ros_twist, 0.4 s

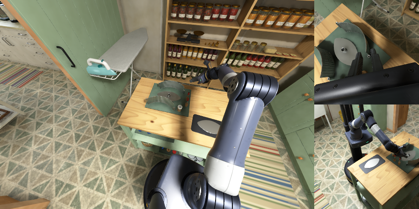R 682 262 982, 17 67 -72, 96 -26 -1, 22. Base. Camera 5 190 1524, 51 29 -81, 49 -87 0

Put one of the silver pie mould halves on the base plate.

twist: {linear: {x: 0.004, y: 0.024, z: 0.003}, angular: {x: -0.01, y: -0.03, z: 0.00}}
gripper: {position: 0.022}
cmd_vel: {linear: {x: 0.000, y: 0.000}, angular: {z: 0.000}}
